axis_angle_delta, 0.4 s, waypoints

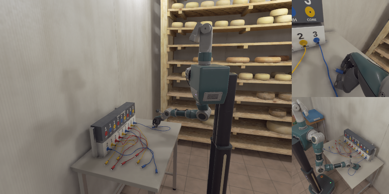R 330 -483 19, 45 14 -88, 30 -95 0, 13, tips 17 27 106, 17 67 108, 6 43 74, -10 40 66, -22 39 60. Base. Camera 411 1027 733, -1 -96 -27, -100 1 -2

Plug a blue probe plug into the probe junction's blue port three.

position: 0.1 -0.8 -2.6; rotation: 0.22 -0.52 -0.83 0.5; gripper: 1.3; thumb: 0.0 0.0 0.0; index: 0.0 0.0 0.0; middle: 0.0 0.0 -0.1; ring: 0.0 0.0 0.0; little: 0.0 0.0 0.0
base: 0.0 0.0 0.0
